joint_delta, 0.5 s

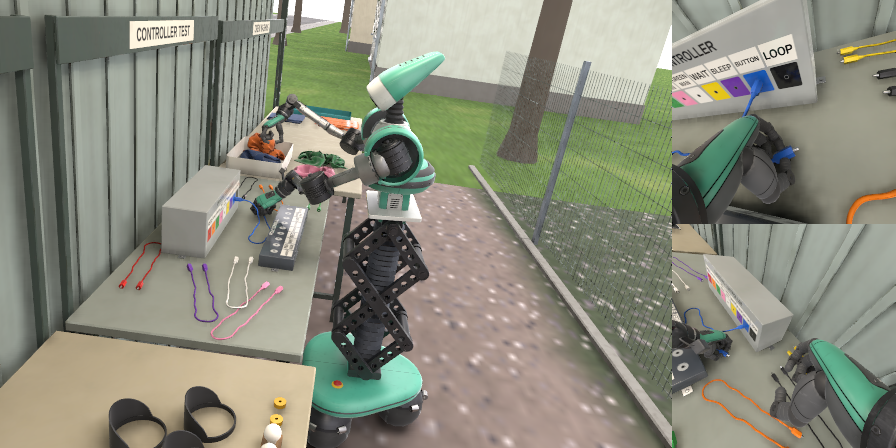R joints 36 57 -2 82 87 -91 -21, 489 -408 1070, -15 26 -96, 87 49 0, 14, tips 18 26 107, 17 67 107, 6 43 74, -10 40 66, -22 40 59. L joints 59 -8 -91 65 17 -77 116, 483 -175 821, 12 -25 -96, -91 -42 0, 2, tips 18 -34 106, 18 -58 107, 7 -45 63, -10 -42 56, -22 -42 51. Torso joints 317. Base. Camera 237 1923 1646, -3 -93 -36, -99 -2 13

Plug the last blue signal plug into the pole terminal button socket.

R500500500500500500500501t500500500i500499500m500500501r500500500l500500500 L597537549647556370426498t502485491i503516491m500499499r500499499l500499499 B500500500
